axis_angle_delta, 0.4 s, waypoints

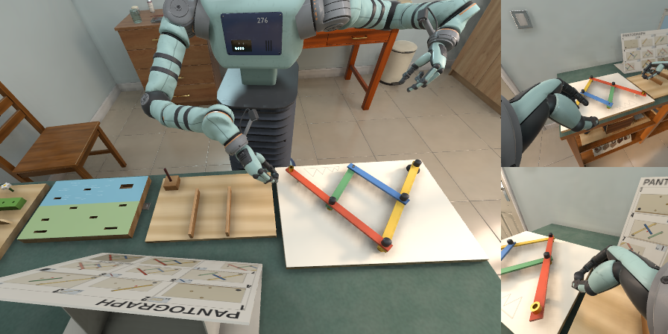R 503 109 899, -17 66 -73, 97 25 0, 5, tips 14 27 104, 13 53 105, 6 37 55. L 248 450 1030, 16 -62 -77, -97 -25 0, 16, tips 13 -20 105, 13 -60 106, 5 -37 62. Base. Camera 887 139 1380, -64 -15 -75, -16 99 -7

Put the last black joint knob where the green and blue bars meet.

right position: -3.9 9.0 -0.2; rotation: 0.12 0.20 0.97 2.2; gripper: 0.0; thumb: 0.1 0.5 -0.1; index: 0.1 -0.6 -0.1; middle: 0.0 0.0 0.1
left position: 0.0 0.0 0.0; gripper: 1.6; thumb: 0.0 0.0 0.0; index: 0.0 0.0 -0.1; middle: 0.0 0.0 0.0
base: 0.0 0.0 0.0
